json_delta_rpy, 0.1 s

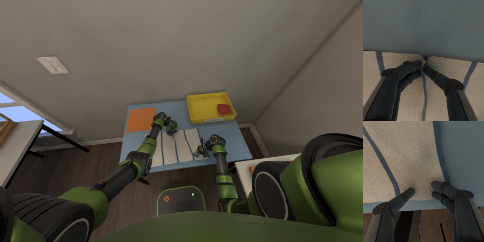R 372 -196 800, 0 -1 -100, 1 -100 1, 32, tips 0 -26 146, 12 24 146, -12 24 146. L 591 0 800, 0 1 -100, 0 -100 -1, 2, tips 0 8 145, 12 -11 146, -12 -11 147. Base. Head -8 56. Camera 103 -10 1698, 55 -8 -83, -14 -99 0

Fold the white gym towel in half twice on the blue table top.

{"right": {"position": {"x": 0.0, "y": 4.0, "z": 10.3}, "thumb": {"thumb_x": 0.0, "thumb_y": 0.1, "thumb_z": -0.9}}, "left": {"grip": 0.00}}
